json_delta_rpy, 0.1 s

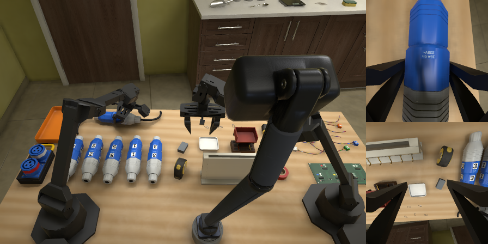R 284 4 199, -4 1 -100, 8 100 1, 66. L 546 360 24, 8 46 -88, 99 -17 0, 57. Camera -326 113 836, 72 -5 -70, -6 -100 2

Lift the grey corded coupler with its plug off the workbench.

{"left": {"position": {"x": -2.7, "y": -0.9, "z": 0.7}, "rotation": {"roll": 0.2, "pitch": 0.6, "yaw": 0.2}, "grip": 0.71}}
